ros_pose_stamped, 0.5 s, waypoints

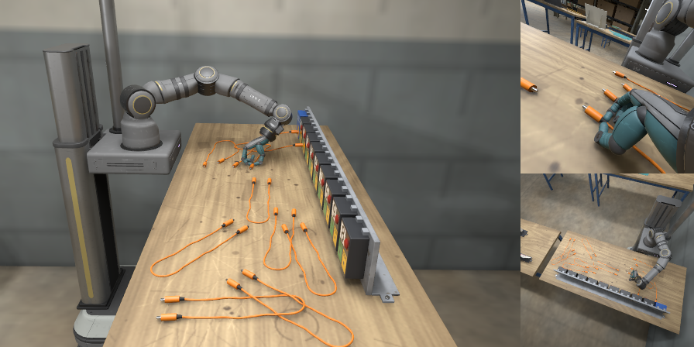R 465 -89 857, 0 -42 -91, -100 7 -3, 0, tips 15 28 90, 16 44 91, 5 37 62. Base. Camera 447 -1447 1422, 3 92 -40, 100 -2 3
pose: {position: {x: 0.4648, y: -0.0888, z: 0.8570}, orientation: {x: 0.664, y: -0.716, z: 0.159, w: 0.148}}
gripper: {position: 0.0000}
thumb: {thumb_x: 0.0152, thumb_y: 0.0280, thumb_z: 0.0898}
index: {index_x: 0.0162, index_y: 0.0441, index_z: 0.0909}
middle: {middle_x: 0.0051, middle_y: 0.0366, middle_z: 0.0618}
base: {forward: 0.0000, left: 0.0000, turn_left: 0.000}

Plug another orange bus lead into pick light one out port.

pose: {position: {x: 0.4722, y: -0.0843, z: 0.9072}, orientation: {x: 0.739, y: -0.640, z: 0.178, w: 0.114}}
thumb: {thumb_x: 0.0150, thumb_y: 0.0301, thumb_z: 0.0897}
index: {index_x: 0.0160, index_y: 0.0414, index_z: 0.0910}
middle: {middle_x: 0.0051, middle_y: 0.0367, middle_z: 0.0575}
